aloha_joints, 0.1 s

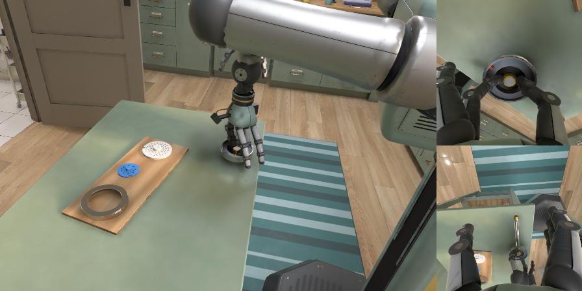R joints 128 43 -133 107 -68 21 -43, 516 -290 976, -1 0 -100, -98 -19 1, 126, tips 0 -75 145, 23 74 147, 0 74 147, -23 74 147. L joints 97 4 -112 100 -69 3 -34, 439 -30 839, 0 2 -100, 77 -63 -1, 22, tips 0 21 145, 23 -92 137, 0 -18 147, -23 -92 136. Torso joints 702. Base. Camera 243 717 1364, 27 -78 -56, -93 -36 6
[1.695, 0.062, -1.949, 1.744, -1.205, 0.054, -0.589, 0.17, 0.000, 0.021, 0.145, 0.023, -0.092, 0.137, 0.000, -0.018, 0.147, -0.023, -0.092, 0.136, 2.232, 0.757, -2.317, 1.875, -1.195, 0.367, -0.754, 1.00, 0.000, -0.075, 0.145, 0.023, 0.074, 0.147, 0.000, 0.074, 0.147, -0.023, 0.074, 0.147, 0.702, 0.000, 0.000, 0.000]

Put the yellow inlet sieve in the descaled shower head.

[1.695, 0.062, -1.949, 1.744, -1.205, 0.054, -0.589, 0.22, 0.000, 0.025, 0.145, 0.023, -0.092, 0.137, 0.000, -0.022, 0.147, -0.023, -0.092, 0.136, 2.232, 0.757, -2.316, 1.875, -1.195, 0.367, -0.754, 1.00, 0.000, -0.075, 0.145, 0.023, 0.074, 0.147, 0.000, 0.074, 0.147, -0.023, 0.074, 0.147, 0.702, 0.000, 0.000, 0.000]
